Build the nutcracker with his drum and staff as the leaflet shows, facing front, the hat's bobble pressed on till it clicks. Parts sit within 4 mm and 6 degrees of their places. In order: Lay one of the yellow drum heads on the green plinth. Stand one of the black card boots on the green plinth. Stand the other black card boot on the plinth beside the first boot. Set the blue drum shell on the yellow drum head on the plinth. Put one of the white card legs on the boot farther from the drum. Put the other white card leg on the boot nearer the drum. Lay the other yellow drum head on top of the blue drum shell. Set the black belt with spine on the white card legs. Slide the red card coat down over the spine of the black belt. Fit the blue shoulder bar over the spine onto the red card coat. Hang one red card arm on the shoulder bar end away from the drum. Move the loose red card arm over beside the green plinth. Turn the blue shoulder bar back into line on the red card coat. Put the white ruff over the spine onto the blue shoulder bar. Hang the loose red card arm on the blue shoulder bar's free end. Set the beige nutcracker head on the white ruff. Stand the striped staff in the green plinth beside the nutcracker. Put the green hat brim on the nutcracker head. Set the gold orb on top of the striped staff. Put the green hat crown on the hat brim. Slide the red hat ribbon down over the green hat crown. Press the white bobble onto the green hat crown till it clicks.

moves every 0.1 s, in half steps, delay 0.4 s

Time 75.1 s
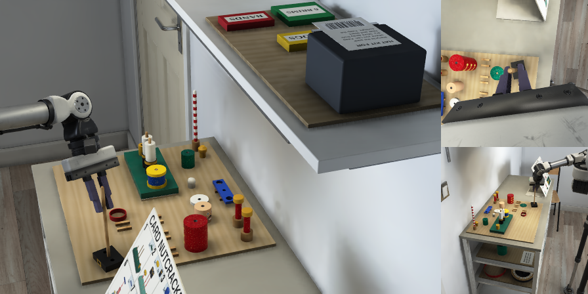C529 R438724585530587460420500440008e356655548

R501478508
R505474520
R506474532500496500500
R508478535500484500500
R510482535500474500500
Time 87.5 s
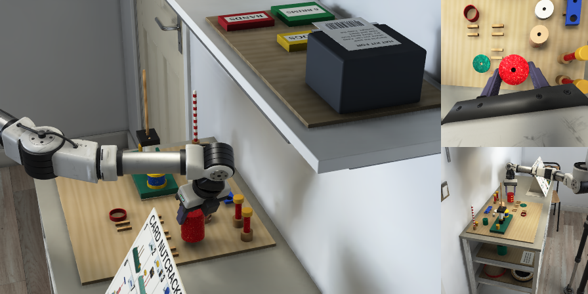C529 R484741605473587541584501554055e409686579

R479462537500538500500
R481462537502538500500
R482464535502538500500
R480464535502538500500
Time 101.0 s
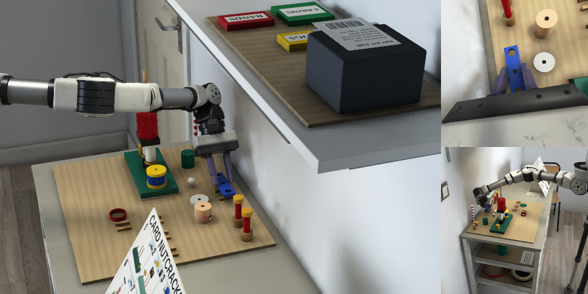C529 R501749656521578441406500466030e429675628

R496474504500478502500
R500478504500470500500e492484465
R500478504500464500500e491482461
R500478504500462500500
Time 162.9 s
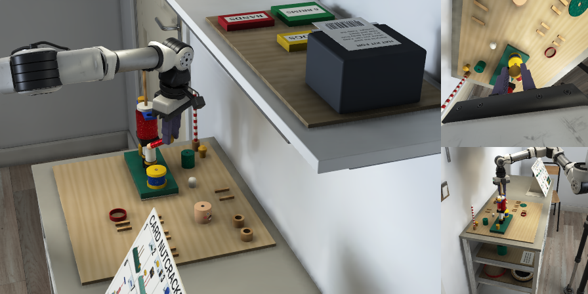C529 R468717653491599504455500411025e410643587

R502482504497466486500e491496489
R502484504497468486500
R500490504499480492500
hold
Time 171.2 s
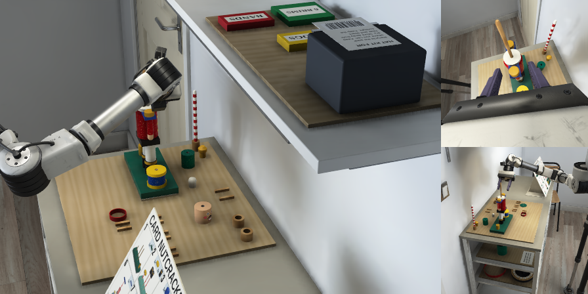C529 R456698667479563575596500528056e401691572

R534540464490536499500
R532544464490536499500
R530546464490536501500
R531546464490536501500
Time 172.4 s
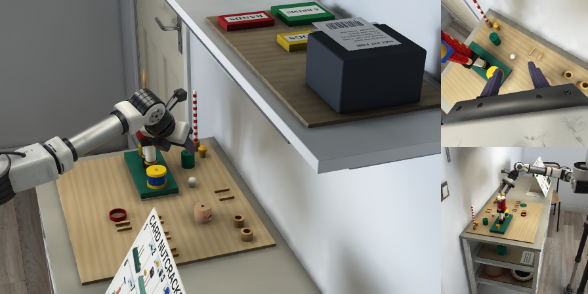C529 R476721646528577558590500457056e387690560

R527544464491536507500
R524544466493536508500
R522542465493534508500
R518530473496524506500
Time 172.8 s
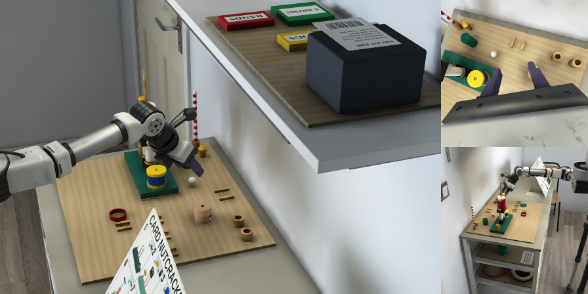C529 R483731638539581544575500433056e387689560

R511518483498516504500
R505510492
hold
hold
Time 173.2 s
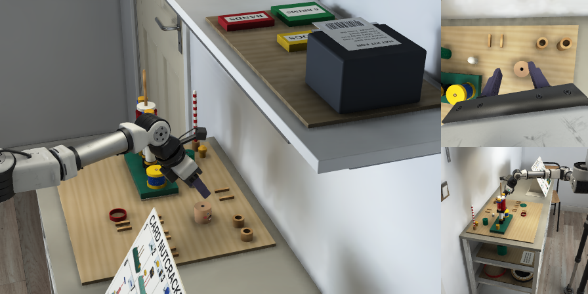C529 R488740631543586529554500416056e389688561

hold
hold
R500510500
R500522500
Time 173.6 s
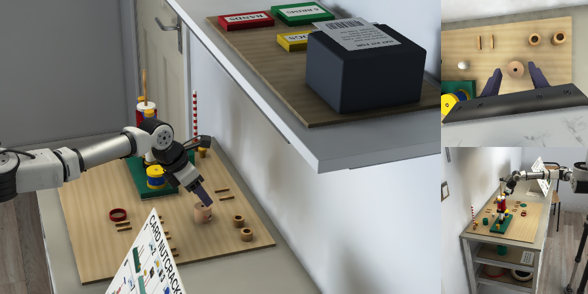C529 R490743628544587525548501412056e390689562

R500536502
R500546502
R500542502
R498528500
R498514500
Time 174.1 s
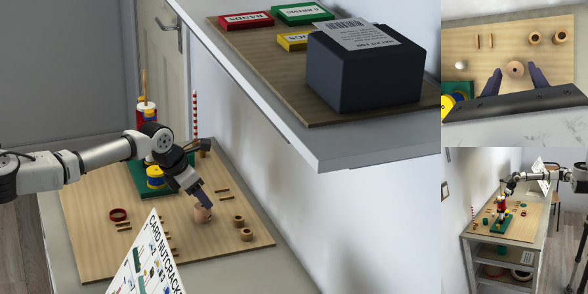C529 R490746628544586525548500412056e390690562

hold
hold
R500500500500500500483
hold
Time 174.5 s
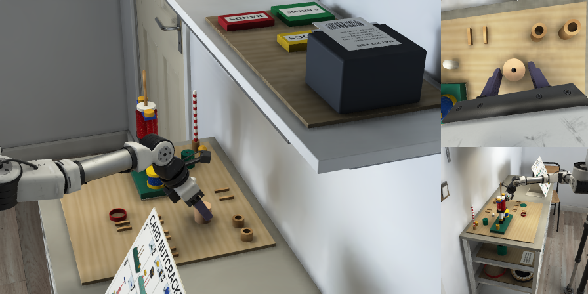C529 R489754629544587525548501412056e390694563

hold
hold
hold
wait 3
R498484502
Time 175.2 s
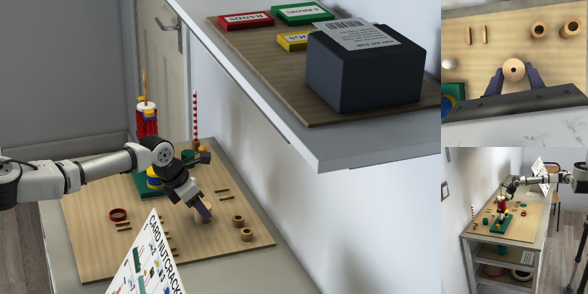C529 R489754629544587525548501412041e390694563

R493468508
R483448521500494500500
R470434532500486500500
R461422541500478500500
R457416547500474502500
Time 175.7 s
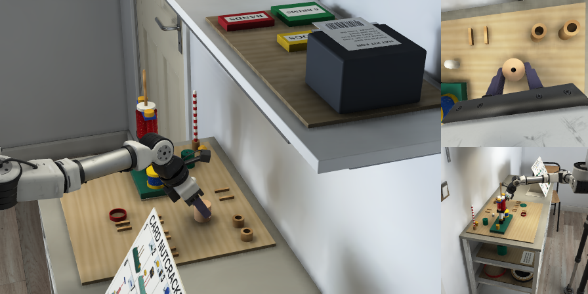C529 R489750629544586525548500412041e389693563

R457412549500470502500
R457412549500470500500
R455414547500470500500
R455414547500470500500
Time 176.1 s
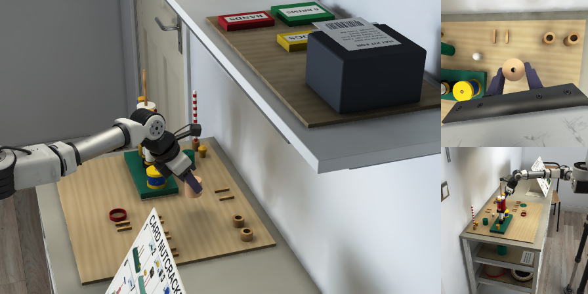C529 R482737636541586530558500419041e389687561

R457412547502470500500
R457412547502470502500
R455412547500470502500
R455412547500470500500
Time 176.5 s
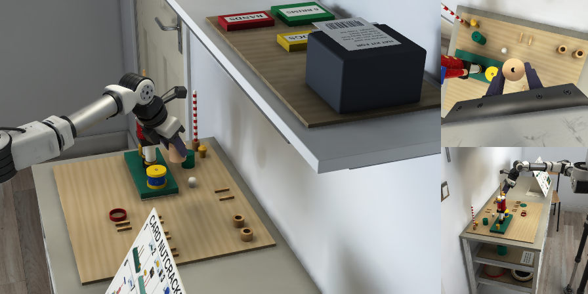C529 R471715648532587538577499436041e390675560

R455414547500470500500
R455414545500470500500
R457416545500470500500
R459422541502472502500
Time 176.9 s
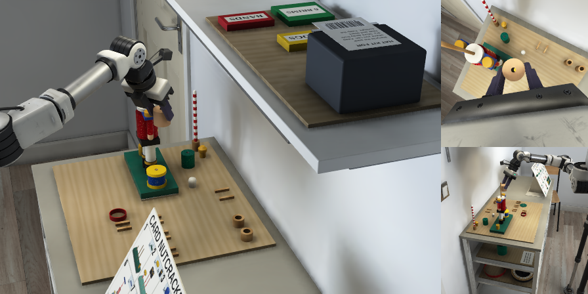C529 R462698656524587543588500452041e392669562

R468440532502480502500
R481462521500486500500
R491482509
hold
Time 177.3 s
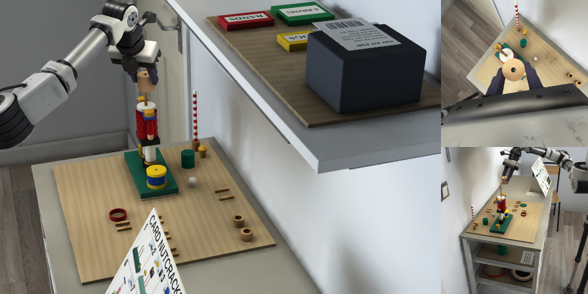C529 R452680666514587547596500473041e397661566

hold
hold
hold
hold
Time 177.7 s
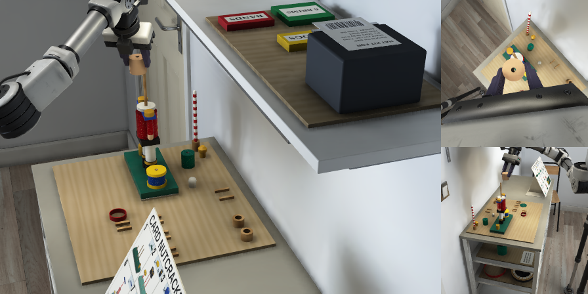C529 R449673670509587548598500481041e400657570

R503502516
R508504533
R511504543
R511506543
R506510528
R503514512
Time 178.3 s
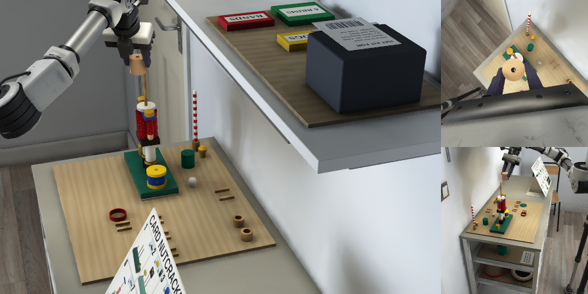C529 R449673672509587549598500481041e402656572

R500516504
R500514500
R500508500
R500504500
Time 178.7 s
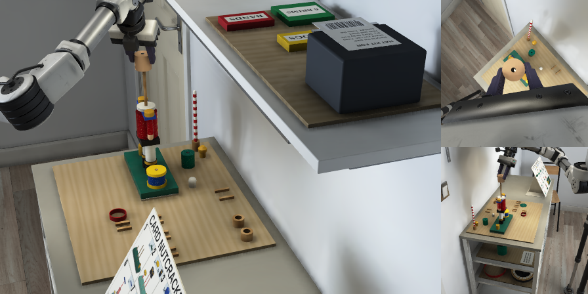C529 R451675679509587548598500481041e405655576

hold
hold
R500514500
R500532500
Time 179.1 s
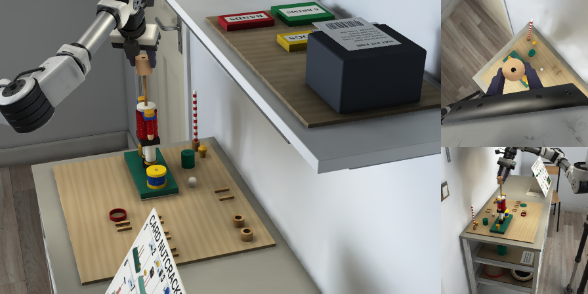C529 R451677679509587549598500481041e405657575

R500554500
R500572500
R500578500
R500572498
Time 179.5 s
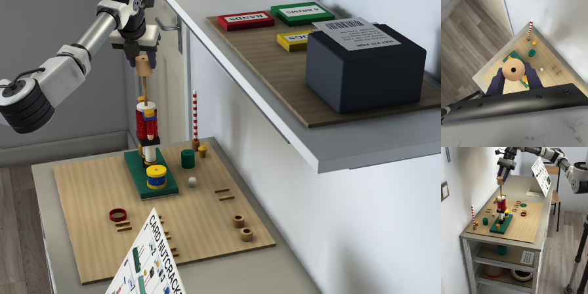C529 R451680679509587549598500481041e405658575

R500550498
R500528500
R500512500
R500504500
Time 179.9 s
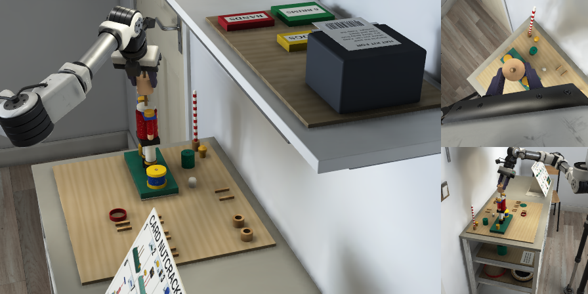C529 R451695679509587549598500481041e405666573

hold
hold
R500500500500500500515
hold
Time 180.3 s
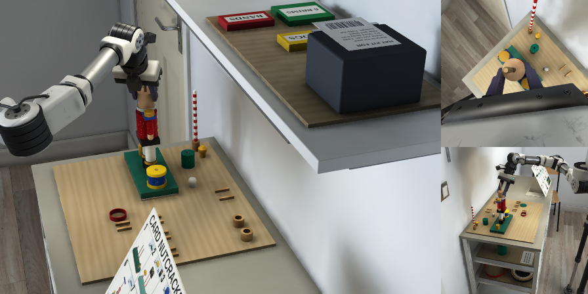C529 R451700679509587549598500481041e404668572

hold
hold
hold
hold
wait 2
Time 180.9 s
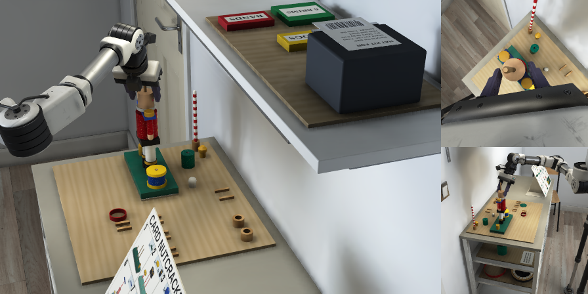C529 R451700679509587549598500481056e404668572

R501490508
R503478520
R505470546
R507468571
R512468589
R520472594500500500474
R536490587
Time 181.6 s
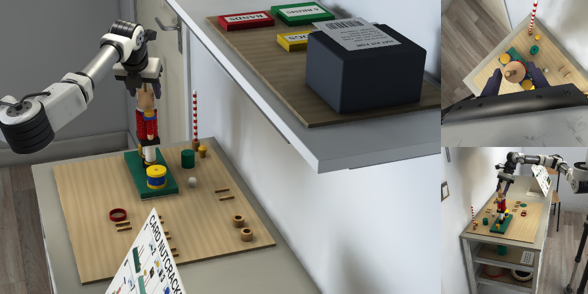C529 R451698681509587549598500481056e406667574

R553510576
R568532561
R577546545
R580554533
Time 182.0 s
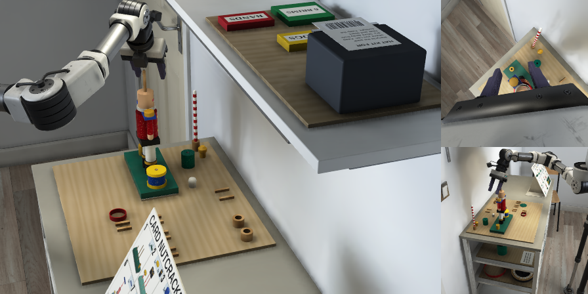C529 R454691699509587549598500482056e416660588

R574552525
R557542518
R535528510
R518512503
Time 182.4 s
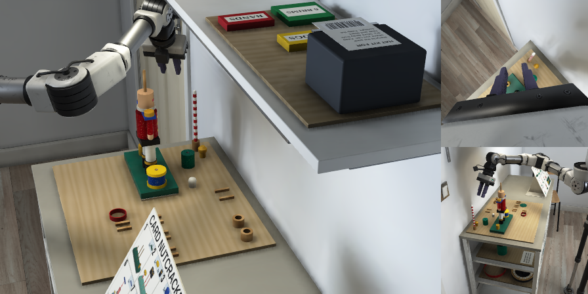C529 R467697713508587549598501482030e424662604

hold
hold
hold
hold
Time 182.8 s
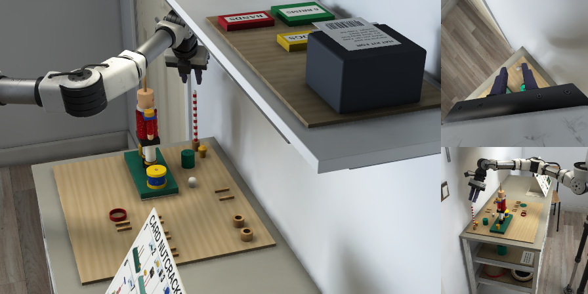C529 R480706718508587549598501482030e427667614

R500512500
R500528500
R500544500
R500556500
R500560500
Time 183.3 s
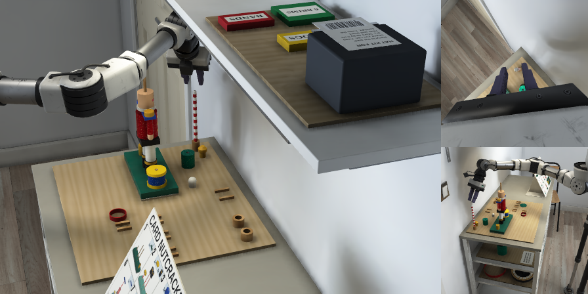C529 R480706718509587549598500482030e427667613

R500558500
R500548500
R500534500
R500516500
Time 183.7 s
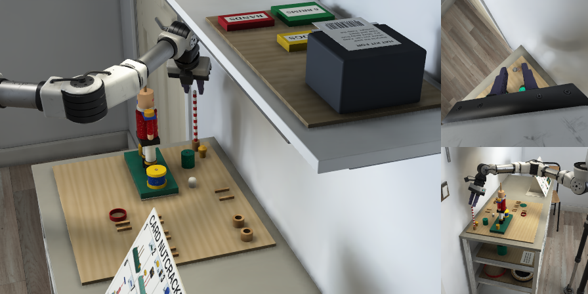C529 R480716718509587549598500481030e427673613

R500504500
hold
R500500500500500500478
hold
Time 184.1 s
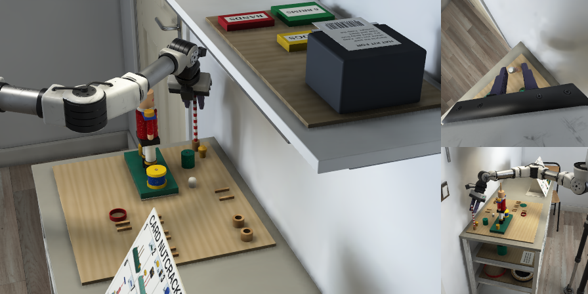C529 R480725718509587549598501482030e427677613

hold
hold
hold
hold
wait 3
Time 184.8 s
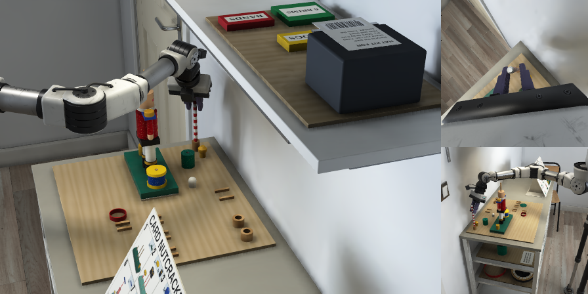C529 R480726718509587549598500482015e427677613

hold
R500484500
R500466500
R498452500
R496450498500502500500
R494460498500508500500
R490474495500518500500
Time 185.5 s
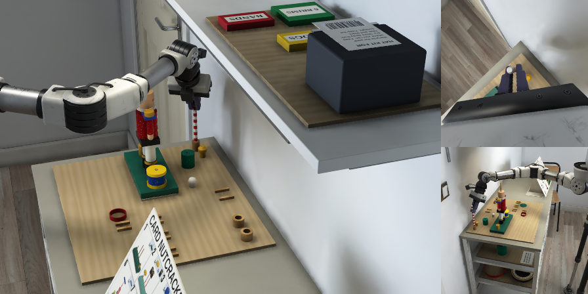C529 R480723718509587549598501481009e427675613

R488480493500528500500
R488480493500534500500
R486480493500536500500
R487480491500538500500e495474490
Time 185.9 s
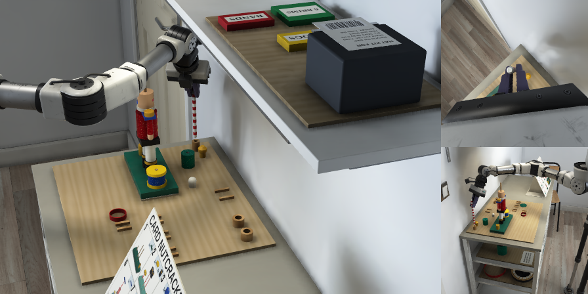C529 R479714718511587548597500477009e426670611

R485482489500538500500
R483484491500538500500
R481486491500538500500
R481488489500538500500
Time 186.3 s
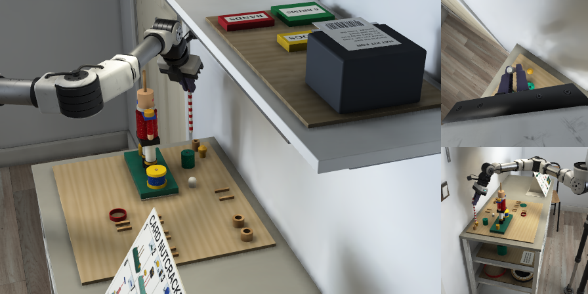C529 R476710716523587544588500453009e425663607

R479490489500538500500
R479492489500538500500
R477494488500538500500
R477496486500538500500
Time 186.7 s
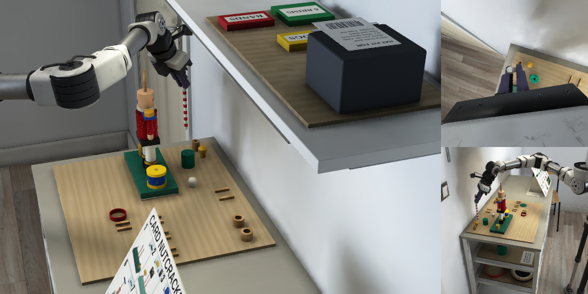C529 R472706714535587536572500430009e424657606

R477496486500538500500
R477498488500536500500
R479500489500532500500
R481500489500528502500
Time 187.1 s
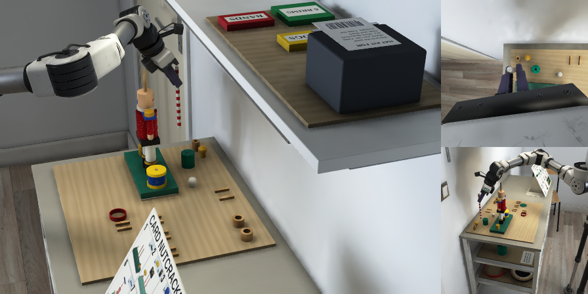C529 R468705711544586525549500413009e423651608

R479500489500532502500
R475502488500536500500
R473504488500538500500
R475504488500536500500
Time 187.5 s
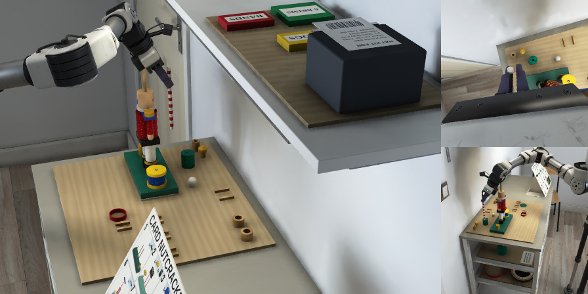C529 R463704708549586514527500404009e423648610

R477504488500534500500
R477506488500528500500
R463510485500516502500
R451516483500506502500
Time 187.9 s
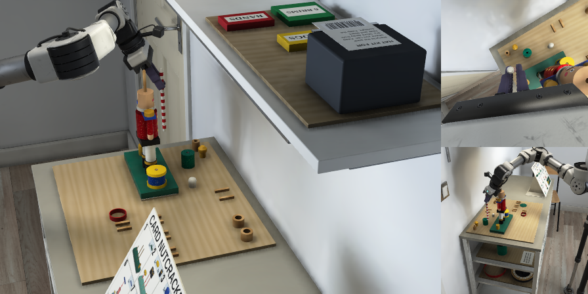C529 R458705706550587501502501400009e423646615

R453518483
R465516488498500500500
R480510495
R492504497500500500500
